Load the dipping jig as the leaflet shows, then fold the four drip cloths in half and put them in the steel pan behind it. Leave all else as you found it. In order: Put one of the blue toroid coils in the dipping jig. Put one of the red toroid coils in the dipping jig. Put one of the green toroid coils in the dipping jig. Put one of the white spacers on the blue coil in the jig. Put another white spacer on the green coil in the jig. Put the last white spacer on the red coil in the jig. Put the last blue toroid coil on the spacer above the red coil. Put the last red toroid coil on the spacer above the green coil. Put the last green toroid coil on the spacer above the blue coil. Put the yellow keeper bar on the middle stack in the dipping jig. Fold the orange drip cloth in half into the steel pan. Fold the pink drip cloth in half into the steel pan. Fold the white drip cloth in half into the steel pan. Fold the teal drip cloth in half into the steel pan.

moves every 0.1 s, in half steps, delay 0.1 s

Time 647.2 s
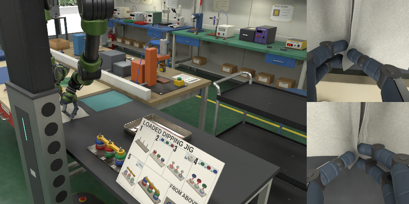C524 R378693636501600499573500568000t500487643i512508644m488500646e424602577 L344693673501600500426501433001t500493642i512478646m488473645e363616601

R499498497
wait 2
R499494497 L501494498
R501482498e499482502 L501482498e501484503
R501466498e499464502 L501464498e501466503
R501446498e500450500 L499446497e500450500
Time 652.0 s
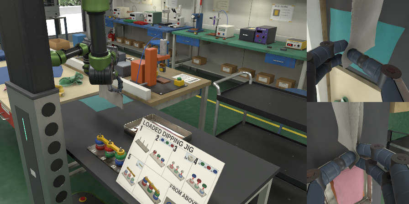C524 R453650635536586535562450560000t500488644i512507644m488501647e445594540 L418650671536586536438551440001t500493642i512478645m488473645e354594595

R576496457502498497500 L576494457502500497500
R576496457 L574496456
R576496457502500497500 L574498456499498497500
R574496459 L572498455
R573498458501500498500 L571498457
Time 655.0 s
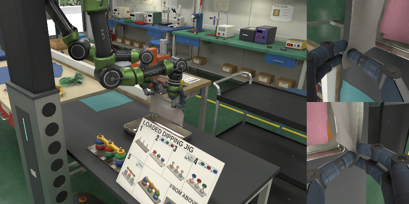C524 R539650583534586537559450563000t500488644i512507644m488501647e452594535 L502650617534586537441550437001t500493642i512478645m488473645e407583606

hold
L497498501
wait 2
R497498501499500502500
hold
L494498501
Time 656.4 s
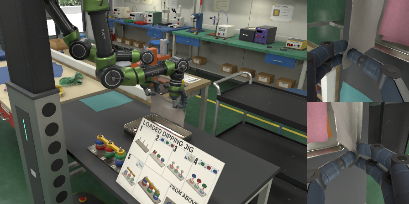C524 R540650582533587537559450564000t500488644i512507644m488501647e453594536 L503650617534587537441550436001t500493642i512478645m488473645e408583606

R498532499e500532500 L497532501e502532501
R496550499e500548500 L497550501e503548499
R497556501e500554500 L497556501e503554499
R497554501e500556500 L497554501e502554501
R497540501e500548500 L497540501e500548500
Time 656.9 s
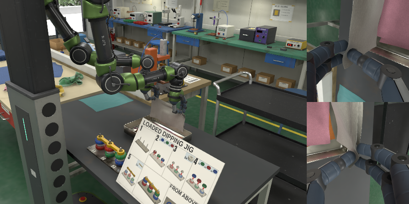C524 R540658582533587537559450564000t500488644i512507644m488501647e453600536 L503658617534587537441550436001t500493642i512478645m488473645e408589606

L496522499
hold
hold
hold
hold
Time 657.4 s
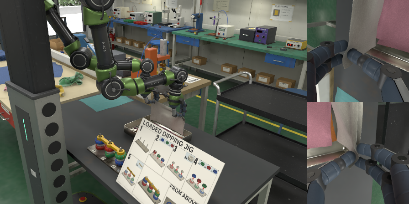C524 R540662582533587537559450564000t500488644i512507644m488501647e453606536 L503662617534587537441550436001t500493642i512478645m488473645e408595606

hold
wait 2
R497502498500502500500 L498502499499500502500
R495508494496502502500 L498508496497502505500
R492516490494504505500 L500516493493502507500
R492522487491504506500 L497522491492504509500
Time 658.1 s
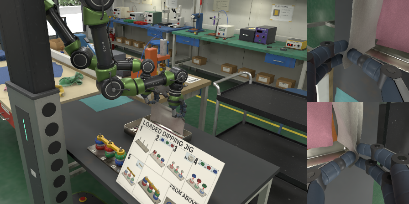C524 R539663582533587536560451564000t500488644i512507644m488501647e453606536 L503663616533587536440549436001t500493642i512478645m488473645e408595606

R490528483490504508500 L494528488492504509500
R485532483490502508500 L487532484490502508500
R480532479492502509500 L481534482490502508500
R476532479492500509500 L478534480490500508500
R473532476492500509500 L474532477492502509500
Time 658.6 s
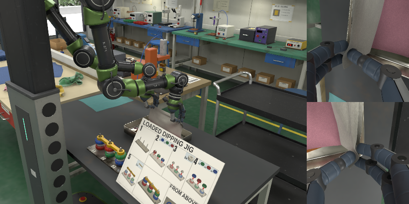C524 R537670578529591529564459565000t500488644i512507644m488501647e454606536 L501669613528591529436540434001t500493642i512478645m488473645e412593606

R473532476493500507500 L473532476493500507500
R471532475493500507500 L473532476493500507500
R471532475493502507500 L472530478494500505500
R471530475494502505500 L472530478493502507500
R470528477494502505500 L470530477494502505500
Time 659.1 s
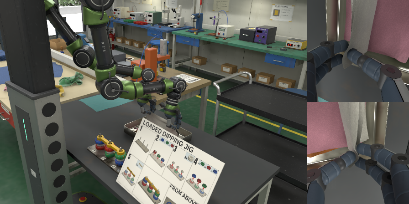C524 R532677573524594524566466567000t500488644i512507644m488501647e453606535 L496676609523594524434534433001t500493642i512478645m488473645e412593606

R468528476494500505500 L471530475494502505500
R471528475494500505500 L471528475494500505500
R473524476494500505500 L474524477494500505500
R476520479 L476520481
R480516484496500502500 L481516485496502502500
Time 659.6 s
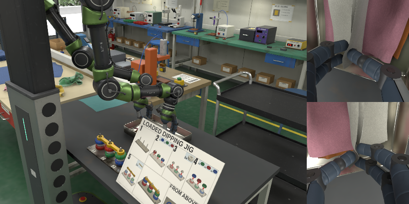C524 R526683568520596520568472568000t500488644i512507644m488501647e450607534 L491683604519596520432528432001t500493642i512478645m488473645e411594605

R484512489 L485510490
R490506493499500502500 L490506493499500502500
hold
hold
hold
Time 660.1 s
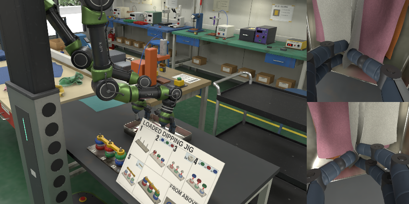C524 R524685566519596519568474568000t500488644i512507644m488501647e448607533 L488685602518597519432526432001t500493642i512478645m488473645e410594605

L497498501
hold
R496496502
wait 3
R496498499
R494500498 L495500497
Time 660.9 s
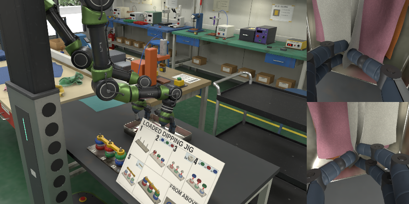C524 R524685566519596519568474568000t500488644i512507644m488501647e448607533 L488685602518597519432526432001t500493642i512478645m488473645e410594605

R492502497 L493502495
R493504495497500501500 L490504493
R492504494 L488504492498500499500
R490506493499498502500 L488506492
R490506493 L488506492497498501500
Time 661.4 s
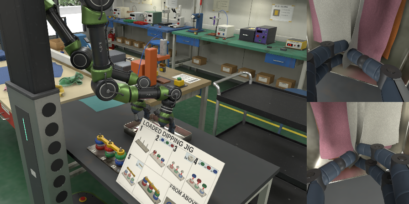C524 R523685565518597518568475569000t500488644i512507644m488501647e448607533 L487685601518597518432526432001t500493642i512478645m488473645e409594604

R490506493500498500500 L488506492
R492506494 L488506489
R492506494497498501500 L488506489500498500500
R492506494 L488506489500498500500
R492506494499498502500 L488508492499498502500
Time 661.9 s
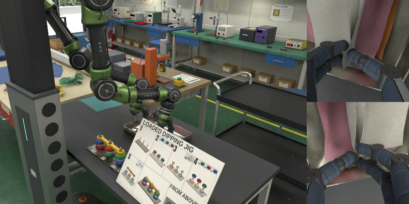C524 R521687564517597518567475570000t500488644i512507644m488501647e447607533 L485687599517597518433525430001t500493642i512478645m488473645e408595604

R490508493499498502500 L488508492
R490508493 L490508493499498502500
R492508494499498502500 L488508492499498502500
R492508494499498502500 L488508492
R493506495 L490506493497498501500
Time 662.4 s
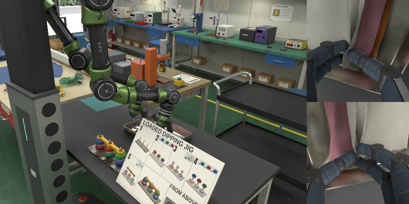C524 R520689563516597517567477571000t500488644i512507644m488501647e447607533 L484689597516597517433523429001t500493642i512479645m488473645e407595603

R495506497497498501500 L492506494
hold
hold
hold
hold
Rt500503499i500501501m500496498 Lt500503500
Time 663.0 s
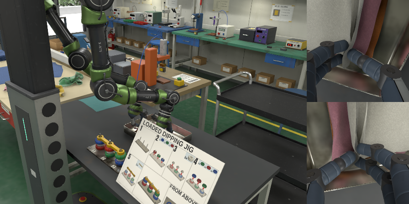C524 R520690562515598516566478572000t500488644i512507644m488501647e447607533 L483690596516597516434523429001t500493642i512479645m488473645e407596603

Rt500497501i500507502m500507500 Lt500514503i500500501m500502501
Rt500490501i500514502m500519500 Lt500522503i500498501m500503501
Rt500487502i500515502 Lt500524503
Ri500511501m500518500 Lt500520501
Rm500510500
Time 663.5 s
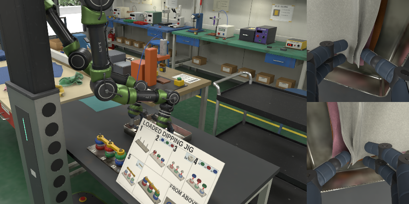C524 R520690562515598516566478572023t500478645i512520647m488516646e447607533 L483690596516597516434523429023t500516645i512477646m488475646e407596603

Rt500498500 Lt500506500
hold
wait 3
R497492498503500499500 L497494498502498501500
R495486497 L495488497
R492478494504498498500 L493478495503498499500
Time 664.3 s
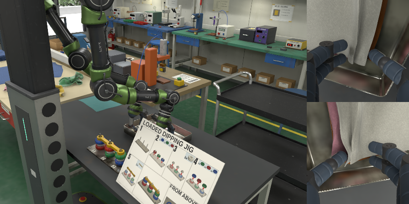C524 R519690562515597516566478572031t500475646i512524647m488524646e447607533 L483690596515597517434523428031t500525645i512477646m488476646e407596603

R492472494505498496500 L492472494504498498500
R491464496506500495500 L491462496506500495500
R492456497507500493500 L492456497507500493500
R493452503507500493500 L492452502508500491500
R492452504508500491500 L494452505508500491500
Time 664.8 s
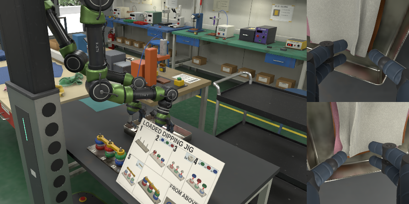C524 R518683562518596520565473571031t500475646i512524647m488524646e442607531 L482683595518596520435527429031t500525645i512477646m488476646e401598603

R494456508508500491500 L492458509508500491500
R492462509508500491500 L493462510508500491500
R493470510507500493500 L493472510507500493500
R494478508506500495500 L494478508506500495500
R497486505 L497488505
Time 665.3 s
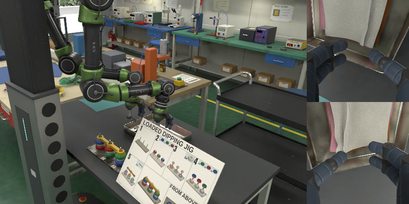C524 R518675563523594526563465569031t500475646i512524647m488524646e437606528 L481675597523594526437535431031t500525645i512477646m488476646e394601603

L498492503
hold
hold
hold
B500501501
B501509505
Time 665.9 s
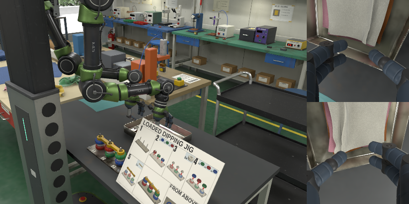C524 R518674564524593527563464569031t500475646i512524647m488524646e436606528 L481674598524593527437536431031t500525645i512477646m488476646e393602603

B503524514
B505540523
B506550530
L489498509 B506553531
B506549529
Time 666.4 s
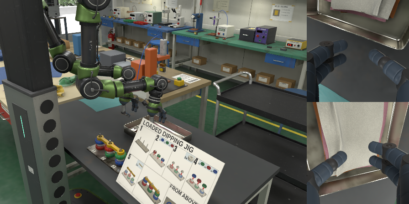C524 R507674582522593529559464572031t500475646i512524647m488524646e427606541 L469674614522593528441536427031t500525645i512477646m488476646e380602614

B505538522
B503521513
hold
hold
hold
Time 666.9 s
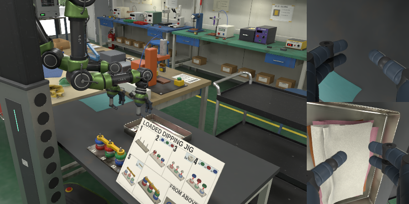C524 R492674603521593529553464576031t500475646i512524647m488524646e417606557 L451674633521593529447536423031t500525645i512477646m488476646e366601625

hold
hold
hold
hold
hold
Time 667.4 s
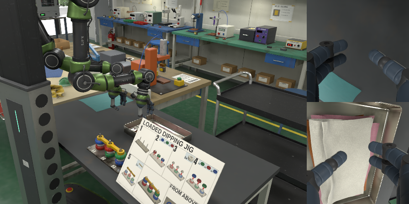C524 R494674602521593530554464576031t500475646i512524647m488524646e417606556 L453674631520593529446536423031t500525645i512477646m488476646e366602625

hold
hold
hold
hold
hold
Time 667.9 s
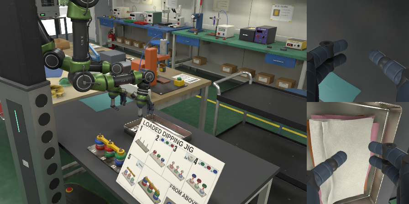C524 R494674602521593530554464576031t500475646i512524647m488524646e417606556 L453674631520593530446536424031t500525645i512477646m488476646e366602625

R494498508500502500500t500492500i500508500m500508500 L494498513500502500500t500509500i500490500m500492500
R493498517498504499500t500484500i500517500m500517500 L490498525500504500500t500517500i500482500m500483500
R489498534t500482500i500519500m500519500 L488498543501506498500t500518500i500481500m500482500
R482496551500506500500 L485498557501506498500
R475496568503506499500 L481496577501506498500t500506500
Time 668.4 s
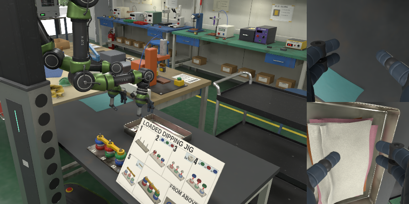C524 R493674605521593529555464576058t500462646i512537647m488537647e418606556 L452674635521593529445536425059t500539645i512463647m488463647e365602626

R469494580503508499500 L476496591501508498500
R464496587501508498500m500501500 L473496598501508498500
R461496588501508498500t500499500 L471496599501508498500
R457496587503508499500 L468496599503508499500
R457496587503506499500 L465498597503508499500
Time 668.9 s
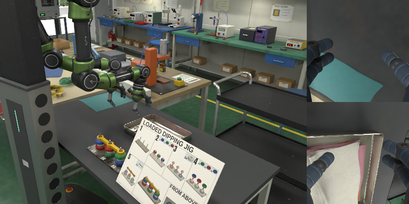C524 R488673621524593528559463572071t500456646i512543647m488544647e423607558 L448673653524593528442537428070t500544645i512457646m488457646e362603630

R455498586502506501500 L463498596
R455500586499506502500 L460500596500506500500
R454498587499506502500 L462500598499506502500
R453498589498506503500 L462500598498506503500
R451498588497506505500 L460500596497506505500
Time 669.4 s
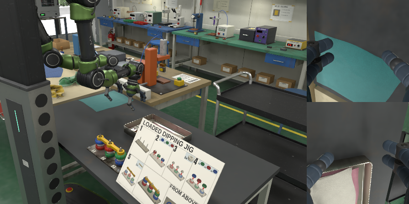C524 R479673639525593527562463569071t500455646i512544647m488544647e428607565 L441673673525593527438537431071t500544645i512457646m488457646e360603635

R451498588497506505500 L458498595497506505500
R450500587497506505500 L457498594497506505500
R448500586495504507500 L454500592497504505500
R445498583495504507500 L452500591495504507500
R443498582494504508500 L450500587493504507500
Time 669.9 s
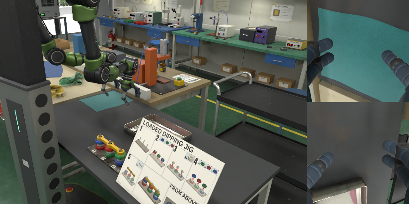C524 R469674657523595523566467567071t500455646i512544647m488544647e433605578 L433674693523594523434533433071t500544645i512457646m488457646e361601642

R439498577494506508500 L446498585493506507500
R436498575493506510500 L442498581492506509500
R431498572490506510500 L438498579492506512500
R429498570488504514500 L437498578490504515500
R428500569486504517500 L438498576486504517500
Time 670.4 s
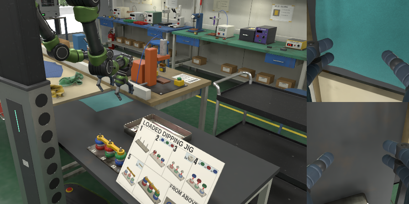C524 R457674674519597517571475566071t500455646i512544647m488544647e435601594 L421674711519597516430525434071t500544645i512457646m488457646e364597653

R429500568484504520500 L437498573484504520500
R436498561482506522500 L440500566482504522500
R443496551484504520500 L447498556484504520500
R454496539486504517500 L459498542487504515500
R465496527491502513500 L468496529489502512500
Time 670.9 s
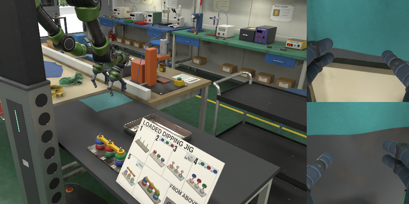C524 R442674687506600505575492566071t500455646i512544647m488544647e436589615 L409674725506600505425508434071t500544645i512457646m488457646e369587669

R479496512494502508500 L478496514494502508500
hold
hold
hold
hold
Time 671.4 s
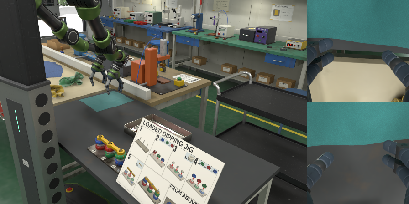C524 R438674691500600500576500565071t500455646i512544647m488544647e437581625 L404674730501600500424500435071t500544645i512457646m488457646e372581677

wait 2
R501498496 L501496496
R502498494 L502496494
hold
L500496493
hold
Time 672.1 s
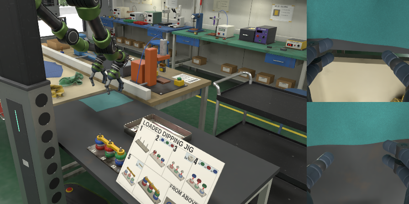C524 R438674691500600500576500565071t500455646i512544647m488544647e437581625 L405674729500600500424500435071t500544645i512457646m488457646e372581677

hold
hold
hold
R501506496e501502506 L499504497e504500508
R499520494e501518506 L499520497e504516508
R499538494e503532507 L498538496e504530508
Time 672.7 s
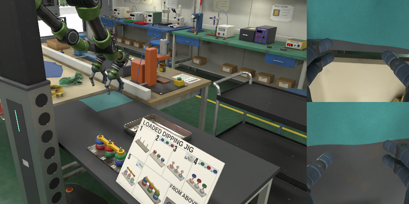C524 R438674691500600500576500565071t500455646i512544647m488544647e437582625 L405674729500600500424500435071t500544645i512457646m488457646e372581676

R499556497e504534515 L498556496e510532514
R499562497e505534518 L499560497e511534515
R499560497e503538517 L499558497e510536514
R499552497e502544508 L499552497e506542509
R499548497e501546506 L498548496e504546505
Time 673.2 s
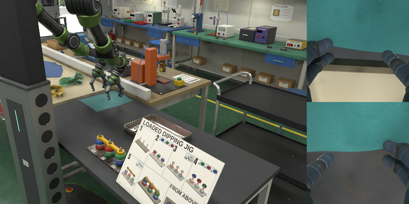C524 R438685690500600500576500565071t500455646i512544647m488544647e437589626 L405685729500600500424500435071t500544645i512457646m488457646e373589678

R501546496e502548504 L498546496e502548504
R499538494e501558496 L498538496e498558496
R501524496e500548493 Le496548495
L499508497
hold
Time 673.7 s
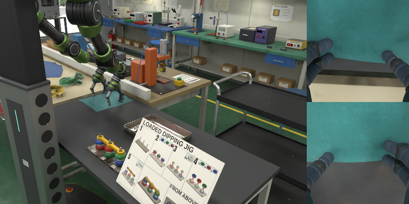C524 R438695691500600500576500565071t500455646i512544647m488544647e437601625 L405695729500600500424500435071t500544645i512457646m488457646e373600677

hold
hold
L499500494
R499500497
R499502497 L498502496
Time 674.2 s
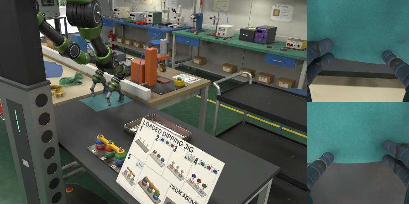C524 R438695690500600500576500565071t500455646i512544647m488544647e437602624 L405695729500600500424500435071t500544645i512457646m488457646e372602676

L499502497
R498502496 L499502497
R498504496 L499502497
L498504496
R501504496
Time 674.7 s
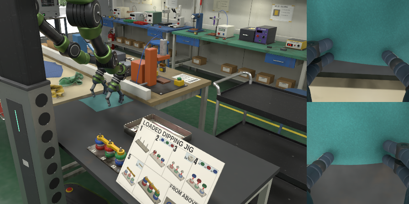C524 R438696691500600500576500565071t500455646i512544647m488544647e437602625 L405696729500600500424500435071t500544645i512457646m488457646e373601677

L498502496
R501502496 L498502496
R501502496 L498504496m500499500
hold
L498502496
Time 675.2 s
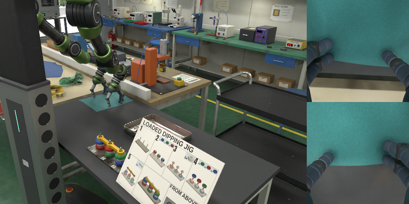C524 R438697691500600500576499565071t500455646i512543647m488543647e437601626 L405697729501600500424501435071t500545645i512457646m488457646e374600678

hold
hold
Ri500501500 Lm500498501
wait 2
Rt500505500i500495500m500495500 L498500496t500495500i500505500m500505500
R501502496498500499500
L498502496i500505500
R499500494t500505500i500495500m500495500 Lt500495500i500505500m500505500
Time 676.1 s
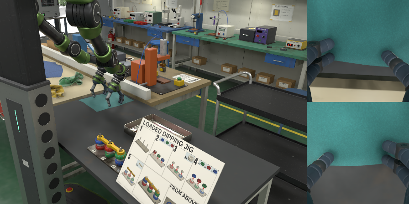C524 R438697691500600500576500565069t500456646i512542647m488542646e438600627 L405697729501600500424501435067t500543645i512460646m488458646e374600678

Ri500495500m500495500 Lt500495500i500505500
Rt500505500i500495500m500495500 Li500505500m500501500
R499502494t500505500i500495500m500495500 L496500495t500495500i500505500
Rt500505500i500495500m500495500 Lt500495500i500505500
Rt500505500i500495500m500495500 Lt500495500i500505500m500501500
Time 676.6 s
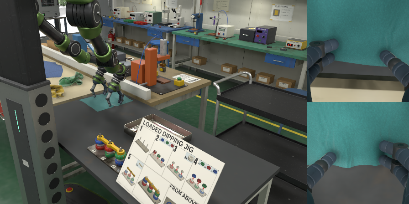C524 R438697691501600500576500565062t500459646i512538647m488538647e437600627 L405697729500600500424500435062t500541645i512465646m488458646e374599679

Rt500505500i500495500m500495500 Lt500495500i500505500
Rt500505500i500495500m500495500 L498502496t500495500i500505500
R499500494t500505500i500495500m500495500 Lt500495500i500505500
Rt500505500i500495500m500495500 Lt500495500i500505500
R499502494t500505500i500495500m500495500 Lt500495500
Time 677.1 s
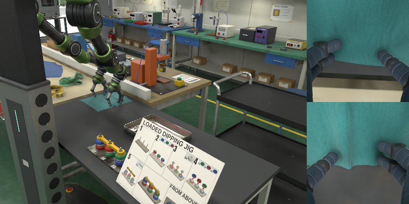C524 R438696691501600500576500565055t500462646i512535647m488535647e437600627 L405697729500600500424500435057t500537646i512469647m488458646e374599679

Rt500505500i500494500m500495500 Lt500495500i500505500
Rt500505500m500495500 Lt500495500i500506500
Rt500506500i500494500m500494500 L497500493t500495500
Ri500494500 Lt500495500i500501500
Rt500501500i500494500m500494500 L497502493t500494499
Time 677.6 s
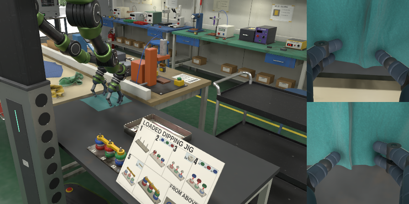C524 R438696691501600500576500565047t500466646i512529647m488531647e437600627 L405696729501600500424500435052t500534646i512470647m488459646e374599679

R499500494i500494499m500494499
Ri500494499m500494499 Lt500495500
R499502494i500494499m500494499 Lt500495500
Ri500495500m500495500
Ri500496500m500495500 Lt500495500
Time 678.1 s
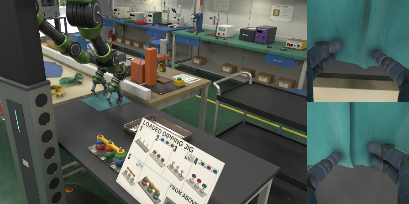C524 R438696691501600499576500565039t500467646i512521646m488525647e437600627 L405697729500600500424500435047t500529646i512470647m488459646e374600678

Ri500496500m500495500 Lt500497499i500503499m500503500
Ri500496500m500495500 Lt500494499i500506499m500506500
Ri500496501m500495500 Lt500491497i500509498m500508499
R499502494i500496501m500494500 Lt500492498m500507500
Ri500495500 Lt500494499i500506499m500508500
